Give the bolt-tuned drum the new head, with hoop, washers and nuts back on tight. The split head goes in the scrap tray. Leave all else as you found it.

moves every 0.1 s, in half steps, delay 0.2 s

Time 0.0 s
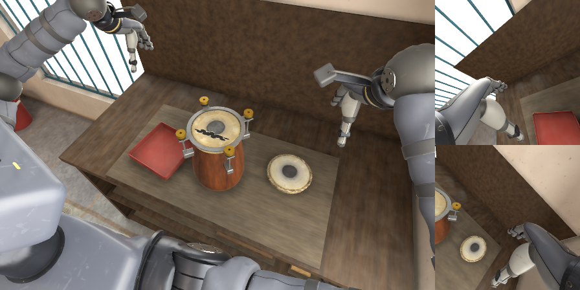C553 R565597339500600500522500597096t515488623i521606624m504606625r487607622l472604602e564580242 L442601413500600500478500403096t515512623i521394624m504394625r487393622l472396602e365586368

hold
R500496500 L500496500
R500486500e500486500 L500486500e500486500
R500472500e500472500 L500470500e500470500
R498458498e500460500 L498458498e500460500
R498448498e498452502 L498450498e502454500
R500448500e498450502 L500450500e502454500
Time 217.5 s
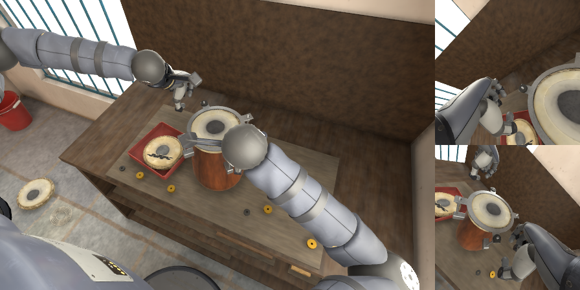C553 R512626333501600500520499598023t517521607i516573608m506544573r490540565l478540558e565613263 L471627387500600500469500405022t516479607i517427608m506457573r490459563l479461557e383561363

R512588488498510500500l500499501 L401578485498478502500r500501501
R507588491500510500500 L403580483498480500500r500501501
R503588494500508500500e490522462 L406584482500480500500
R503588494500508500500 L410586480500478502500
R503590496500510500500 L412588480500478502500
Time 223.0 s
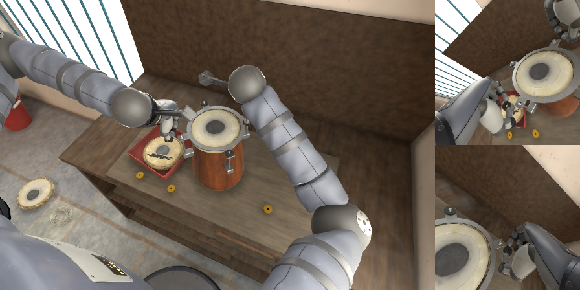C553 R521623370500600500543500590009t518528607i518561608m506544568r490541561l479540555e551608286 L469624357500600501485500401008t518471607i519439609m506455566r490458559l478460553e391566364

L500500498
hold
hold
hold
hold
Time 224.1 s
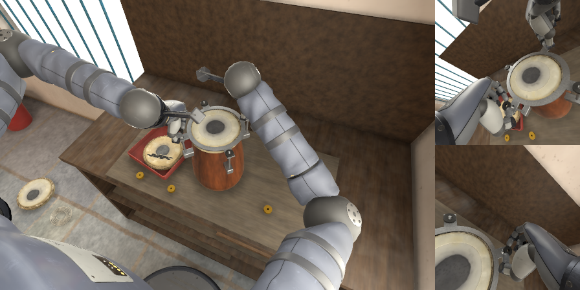C553 R520624374501600500543499590009t518528607i518561608m506544568r490541561l479540555e549608288 L472624356500600501482501402008t518471607i519439609m506455566r490458559l478460553e394566365

R502520502 L504520501
R502516502 L502516500
R500516500 L500516500
R500516500 L500514500t500498499i500504498
Re505498497 L500510500i500503499m500501501r500500501l501500501
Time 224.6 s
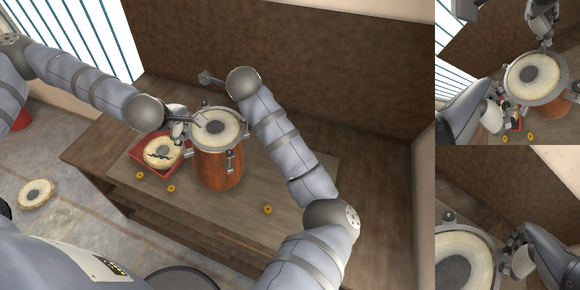C553 R520628374500600500543500590009t518528607i518561608m506544568r490541561l479540555e549610288 L473628356500600500482501402007t518470606i519441608m506455566r490458559l478460553e395568365

hold
Lt499499500m500500502
Lm500500501r500500501
Rt499501499i500497498 Lt499500500i500503499
R498500500500496500500t500501500i500499500 L498500502500498500500t500500499i500501500
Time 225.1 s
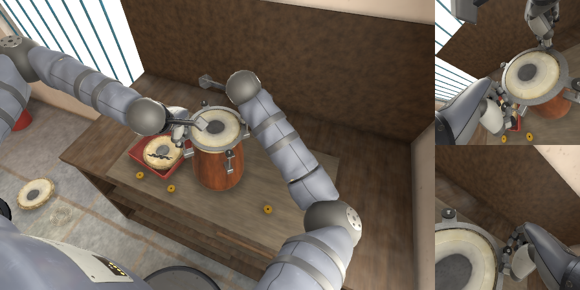C553 R520630374500600500543500590009t518528607i518561608m506544568r490541561l479540555e549610287 L473630356500600501482501402005t518469606i519441608m506456567r490458560l479460554e396569365

R498500500500494500500t500499500i500501500 L498500502500496500500t500501500i500499500m500500499r500500499
Rt500497500i500502500 L498500500500496500500t500502500i500498500
R500500500t500496501i500504500 Lt500503501i500496500
R500496500t500495500i500505500 L500496500t499504500i499495500
R500490500t499492500i499510500m500500503r500500502l500500502 L500490500t499510501i499488500m500500503r500500502l500500502
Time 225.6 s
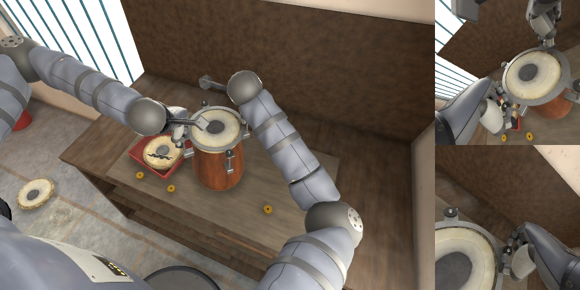C553 R520630374500600500541500591011t518527607i518562608m506544568r490541561l479540555e550610287 L473630356500600501485501401007t518470606i518440608m507456567r490458560l479460554e396570365

R500472500t499494499m500500504r500499503l500499503 L500470500t499506500m500500505r500500503
R505456497t499499499m500500505 L500454500i499493499m500500506r500499503
R518458491r500500502l501499503 L500460500t499500499r500500502l500500502
R528472486r500500502l500500502 L500474498r500500502
R524488489t500501500m500500501 Lm500500501l500500502
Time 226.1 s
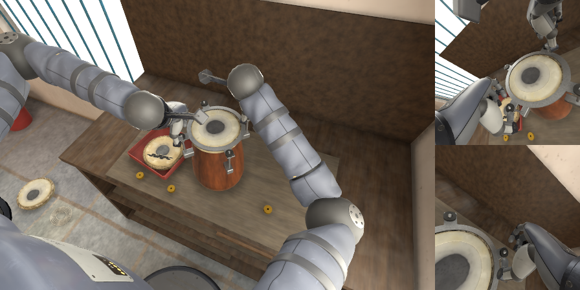C553 R521625374500600500541500591024t517519606i517572608m506544572r490540564l478539557e550608288 L473624356500600501485501401022t517479607i517428608m507456571r490458562l478460556e396567365

L502496500r500500502
Rr500500501 Lr500501501
Rl501500500 Lm500500501r500501501l500501501
Lr500501501
hold
